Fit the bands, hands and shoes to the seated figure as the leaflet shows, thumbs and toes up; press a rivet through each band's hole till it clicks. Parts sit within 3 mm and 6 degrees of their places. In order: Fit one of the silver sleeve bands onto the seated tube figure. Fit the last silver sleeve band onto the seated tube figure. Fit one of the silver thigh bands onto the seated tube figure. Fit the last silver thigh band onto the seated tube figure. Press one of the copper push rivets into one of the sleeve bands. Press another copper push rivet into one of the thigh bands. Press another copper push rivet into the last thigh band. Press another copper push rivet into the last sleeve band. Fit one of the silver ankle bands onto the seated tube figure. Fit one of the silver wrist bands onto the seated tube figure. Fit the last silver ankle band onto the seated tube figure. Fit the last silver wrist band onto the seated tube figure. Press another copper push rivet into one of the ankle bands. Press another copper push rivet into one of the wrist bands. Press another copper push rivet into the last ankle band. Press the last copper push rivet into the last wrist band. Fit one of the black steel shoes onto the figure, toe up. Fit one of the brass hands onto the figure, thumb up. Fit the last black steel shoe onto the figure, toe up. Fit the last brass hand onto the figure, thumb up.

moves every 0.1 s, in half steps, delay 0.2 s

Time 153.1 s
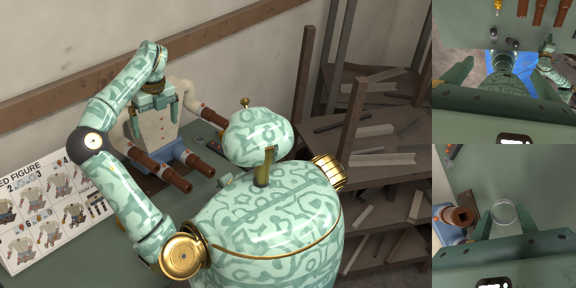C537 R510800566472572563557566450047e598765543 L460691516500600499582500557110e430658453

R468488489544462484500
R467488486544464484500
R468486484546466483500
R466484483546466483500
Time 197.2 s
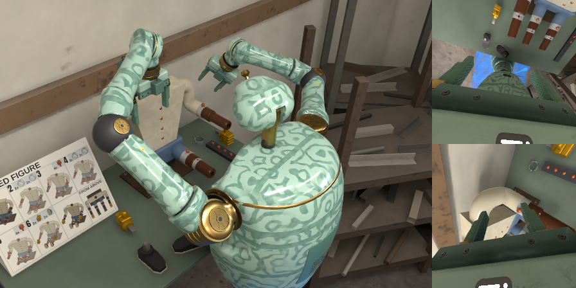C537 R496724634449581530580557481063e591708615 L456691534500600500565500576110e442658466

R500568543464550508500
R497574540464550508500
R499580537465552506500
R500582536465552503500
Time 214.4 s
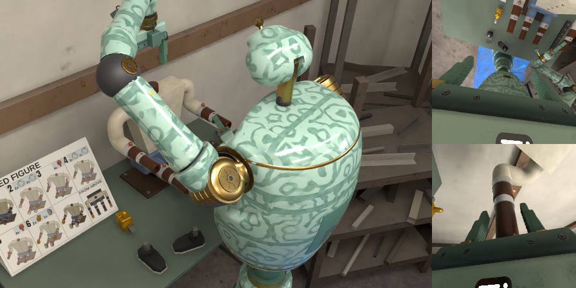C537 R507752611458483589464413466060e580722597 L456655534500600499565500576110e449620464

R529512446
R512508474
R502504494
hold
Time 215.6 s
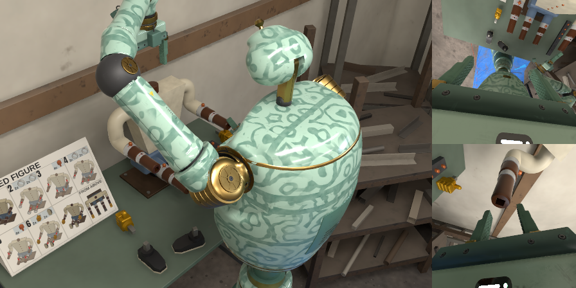C537 R521747605466511593446416490048e593722596 L456655534500600500565500576110e449620464

R502508560446528499494
R499514557445530506500
R498516552447532510495
R502518547449536514500
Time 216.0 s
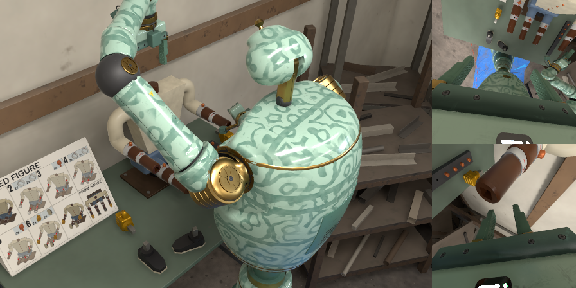C537 R522746617484548586445423532034e596712601 L456655534500600500565500576110e449620464

R507522540451540515497
R512530537453542515500
R516536535456542514500
R521544531459544514500
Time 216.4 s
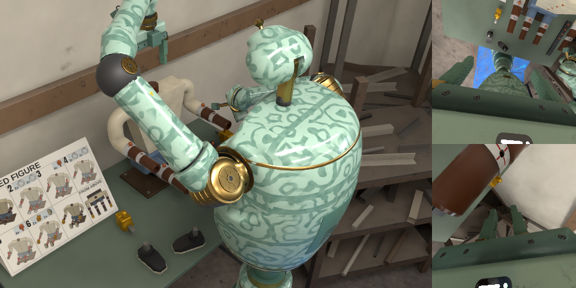C537 R523750627498576565466438571026e595707604 L456655534500600500565500576110e449620464

R521550529461548515500
R515558524465548516500
R508564519467550517500
R503570512468552518500
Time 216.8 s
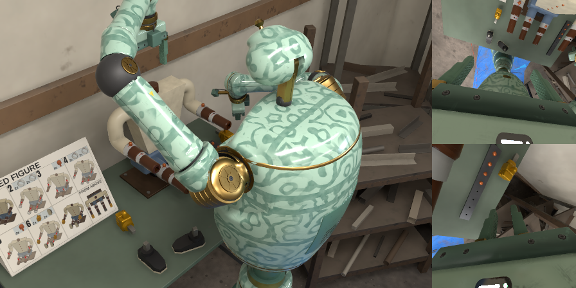C537 R526760634507592538501462593026e595705605 L456655534500600500565500576110e449620464

R497578508471552518500
R489590501475554516500
R482600497478554516500
R478608493482548514500
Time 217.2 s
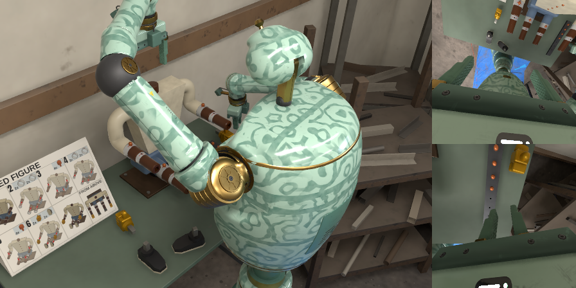C537 R526776636504599512541487590026e592709604 L456655534500600500565500576110e449620464

R479608491488540509500
R485586493495524504500
R492560497502510501500
R496532499
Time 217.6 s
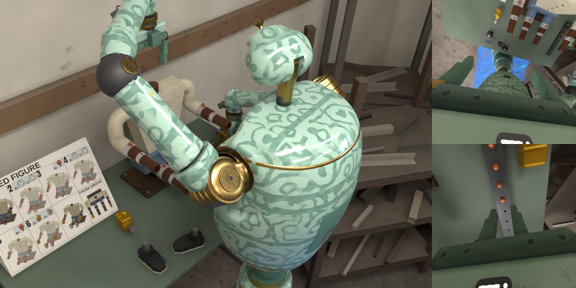C537 R522798635499600498569502572026e582719599 L456655534500600500565500576110e449620464

R498512499
hold
hold
R504516498
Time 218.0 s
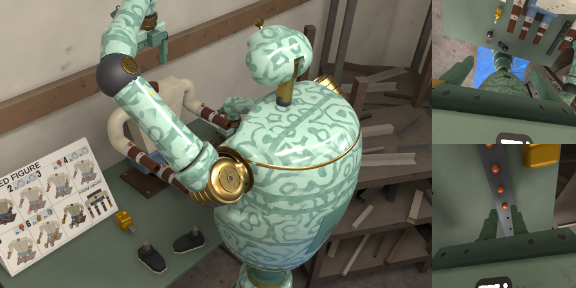C537 R521803635498600499571502571026e577722597 L456655534500600500565500576110e449620464

R505528496
R504532495
R501528498
R500522500
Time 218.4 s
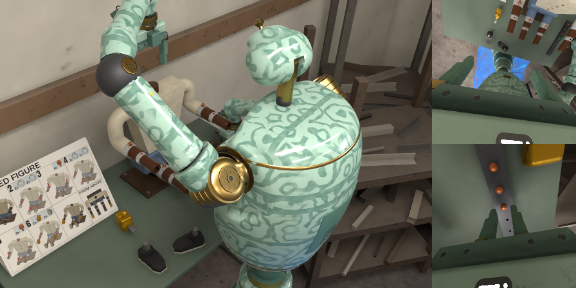C537 R522807634498600499571502571026e577723596 L456655534500600499565500576110e449620464

R500514500
R500508500
hold
hold
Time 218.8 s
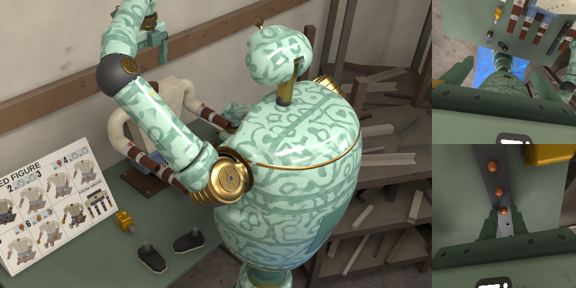C537 R522811634498600499571502571026e575725595 L456655534500600499565500576110e449620464

R500502500498500499484
hold
R500502500500500500500
hold
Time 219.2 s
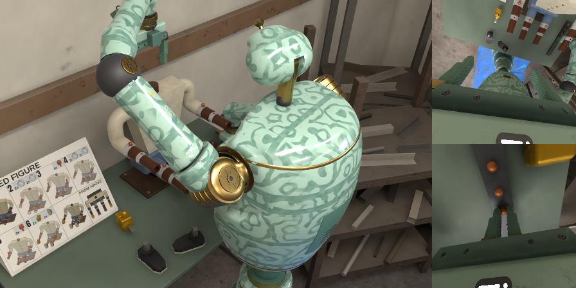C537 R522811634499600499571502571012e574725594 L456655534500600499565500576110e449620464

R501502498500500500497
hold
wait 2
R500482500
R500458500
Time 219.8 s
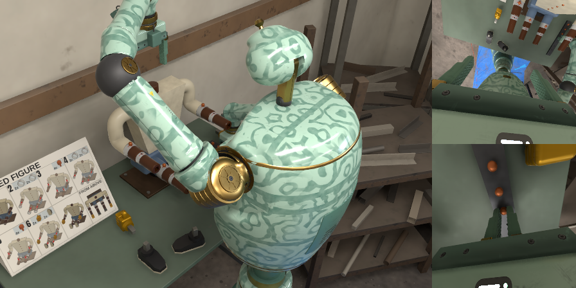C537 R522811634499600499571502571012e574725594 L456655534500600499565500576110e449620464

R504432498497504500500
R508414496494508501500
R509398492490514503500
R509390489488518503500
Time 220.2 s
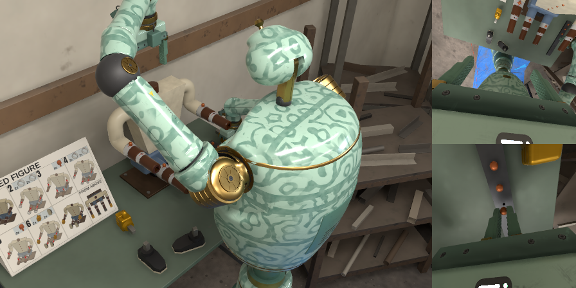C537 R522802634499600498571502570012e579722597 L456655534500600499565500576110e449620464

R507386485488520503500
R503384477489520501500
R493386467491520498500
R485392458496522495500
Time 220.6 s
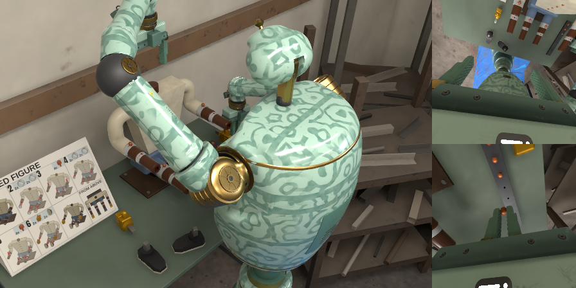C537 R524779632495600492579508561012e589713602 L456655534500600499565500576110e449620464

R479396451499520494500
R475400448502520494500
R475406443504520495500
R475412440505522496500
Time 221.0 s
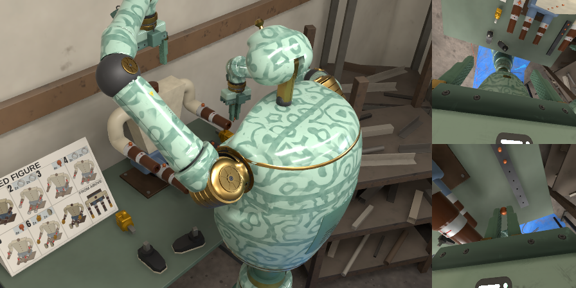C537 R521755624496599491587508548012e593703606 L456655534500600499565500576110e449620464

R475426440507522498500
R474438445507520498500
R480456457505514496500
R486470469504510498500
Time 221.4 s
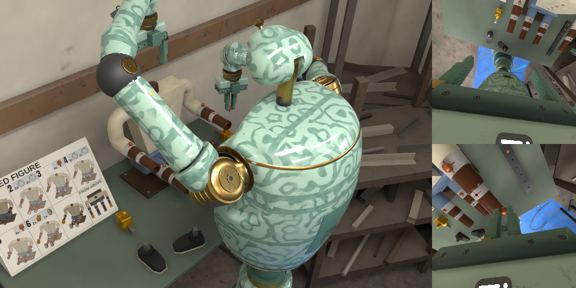C537 R516736612498600496594504534012e589694610 L456655534500600499565500576110e449620464

R492486484
hold
R501502498
hold
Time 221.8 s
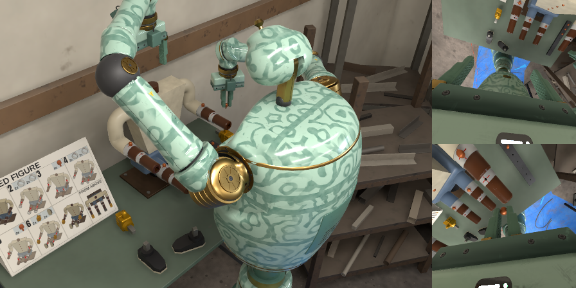C537 R513729605499600500596501527012e585690611 L456655534500600499565500576110e449620464

B500500501
B498497508
B494491520
B491485535
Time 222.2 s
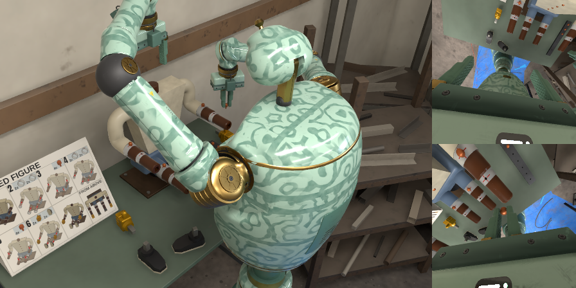C537 R513729605499600499596501527012e585690611 L455655533500600499565500576110e449620464

B488480548
B485476559
B483472567
B481470572
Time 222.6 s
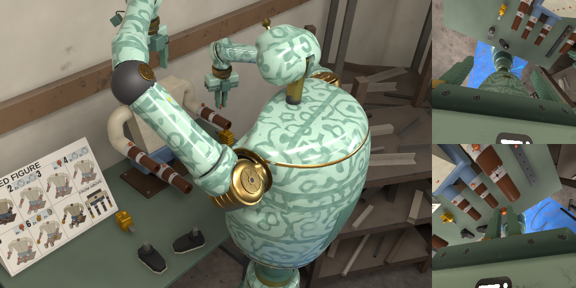C537 R507729603499600499592501538012e579690617 L458655525500600499556500583110e458620457

B481469574
B482469572
B483471567
R498502501 B484475559
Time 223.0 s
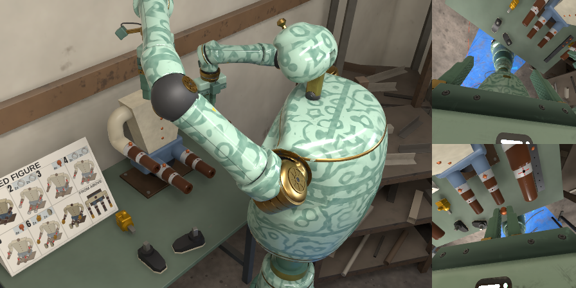C537 R497729597499600499582501557012e564690626 L466655511500600500537500593110e480620444

B487480549
B491486536
B494492521
hold
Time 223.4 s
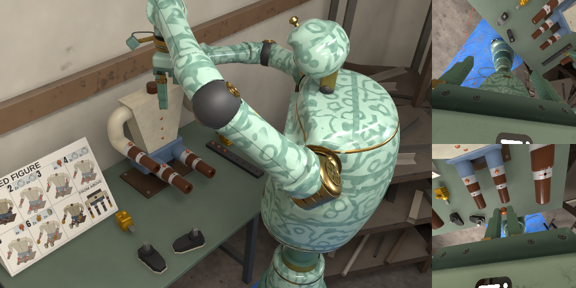C537 R490729592499600499572501570012e551689631 L474655502500600500521500598110e499620438

hold
hold
hold
hold
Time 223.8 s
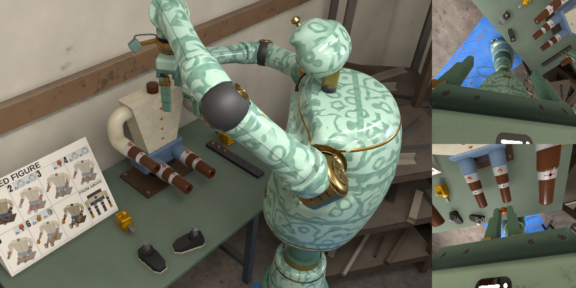C537 R489729591499600499570501571012e548689632 L474655500500600500519500598110e504620437

R500522500
R500546500
R498576501501500497500
R498596501
R497610499
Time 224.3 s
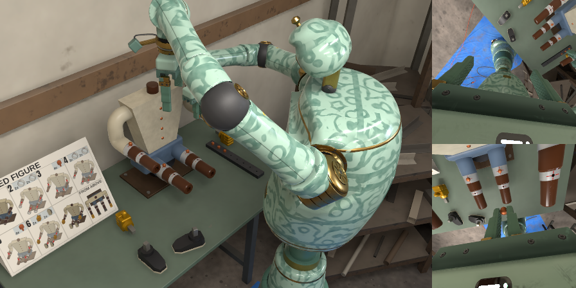C537 R489733591500600499570501571012e548692632 L475655500500600500519500598110e504620437

R497616499
R500614500499500503500
R500604500
R500580500
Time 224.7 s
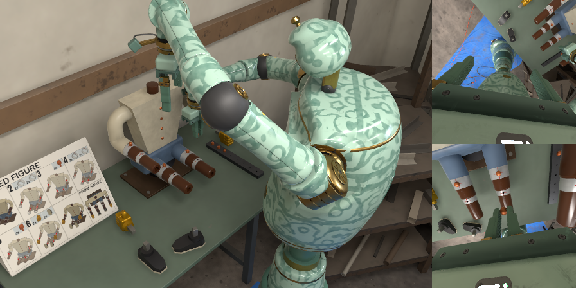C537 R488755591501600499570500571012e550704628 L474655500500600500519500598110e504620437

R500554500
R500528500
hold
hold
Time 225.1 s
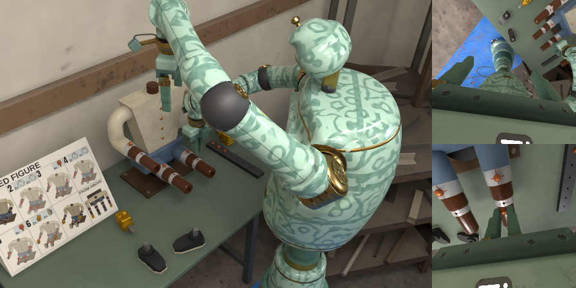C537 R487773591500600498571501571012e552712625 L474655500500600500519500598110e504620437

hold
R502504499501500502494
R502510499501500502494
R501512497500500500494
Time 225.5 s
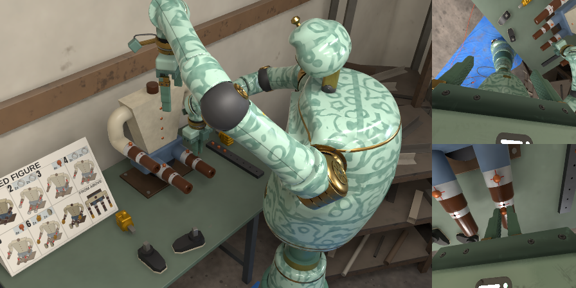C537 R487774591500600498571501571012e552712625 L474655500500600500519500598110e504620437

R503512497
R504512498
R502514499
R500514500
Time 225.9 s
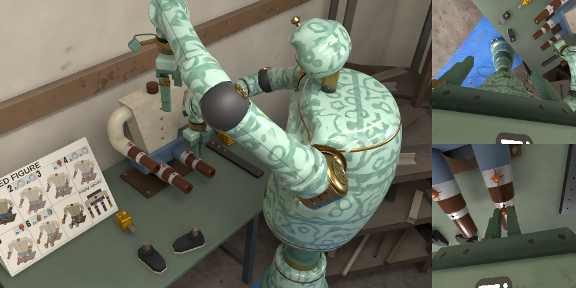C537 R488776590500600499571501571011e552713624 L474655500500600500519500598110e504620437

R500512500
R500512500
R500512500
R502512499
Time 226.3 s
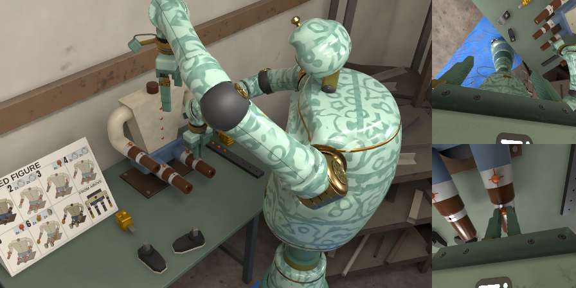C537 R488778590500600499571501571011e553714624 L474655500500600500519500598110e504620437

R502514499
R500512500
hold
R500502500
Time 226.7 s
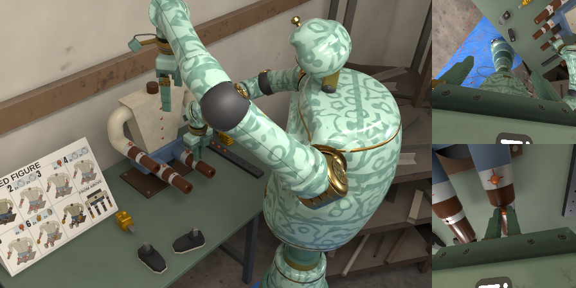C537 R488781590500600499571501571011e553715623 L475655500500600500519500598110e504620437

hold
hold
hold
hold
